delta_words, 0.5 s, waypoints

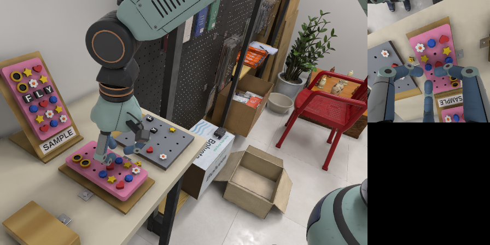R -85 406 399, 0 100 -1, -98 0 -17, 24, tips 0 -20 132, 17 10 133, -17 10 133. Base. Camera 464, 9 60 79, 99 -15 0

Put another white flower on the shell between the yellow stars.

R right 35 down 27 away 77 cw 9t500500500i500501500m499500500 B500500500
